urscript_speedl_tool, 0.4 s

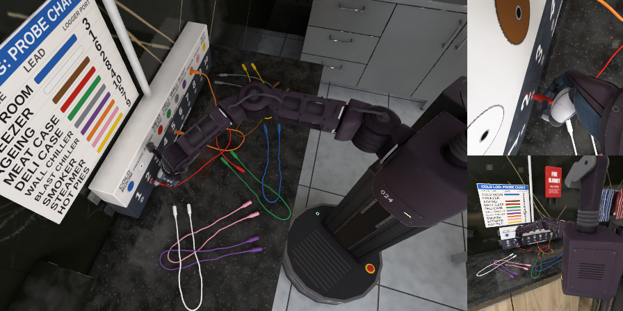R -278 846 379, -67 60 -43, 27 74 61, 0, tips 12 31 89, 15 49 92, 5 38 53, -8 36 47, -18 35 43. Base. Camera 903, -3 87 50, 100 3 0

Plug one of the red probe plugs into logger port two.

speedl(in_tool([0.004, -0.001, 0.003, -0.01, -0.01, 0.01]), a=5)
rq_move(255)
set_thumb([0.000, 0.000, 0.000])
set_index([0.000, 0.000, 0.000])
set_middle([0.000, 0.000, 0.000])
set_ring([0.000, 0.000, 0.000])
set_little([0.000, 0.000, 0.000])
set_base([0.000, 0.000, 0.000])
